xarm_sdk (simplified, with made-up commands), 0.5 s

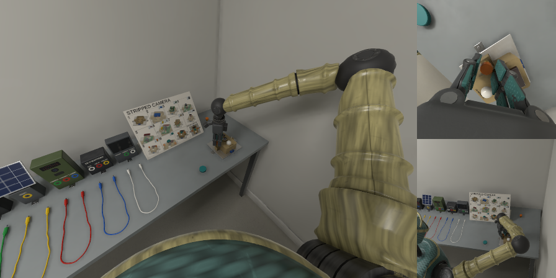R 716 -223 80, 0 0 -100, 90 -44 0, 32. Base. Head -14 42. Camera 132 -21 652, 72 -18 -67, -24 -97 0
arm.set_servo_cartesian([716.5, -223.2, 80.5, 179.9, 0.2, 64.0])
arm.set_gripper_position(241)
base.move(0.0, 0.0, 0.0)
head.move(-14.0, 42.0)

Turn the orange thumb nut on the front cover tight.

arm.set_servo_cartesian([716.6, -223.4, 80.5, 179.9, 0.1, 124.2])
base.move(0.1, 0.0, 0.0)
